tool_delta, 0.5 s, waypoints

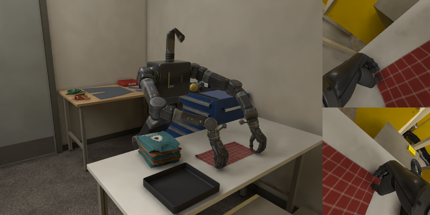R 319 661 1160, -12 98 16, 58 20 -79, 16, tips 15 32 124, 21 62 125, 4 63 125, -12 62 122, -28 64 109. L 576 661 1330, -11 98 16, -58 -20 79, 16, tips 15 -31 124, 21 -62 125, 4 -62 125, -13 -62 122, -28 -65 109. Base. Camera 1482, 0 29 96, 100 -2 0

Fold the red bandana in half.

R500529496478500500508t500496500i500505500m500504500r500505500l500506500 L500470495522500500507t500504500i500496500m500495500r500496500l500496500 B500500500
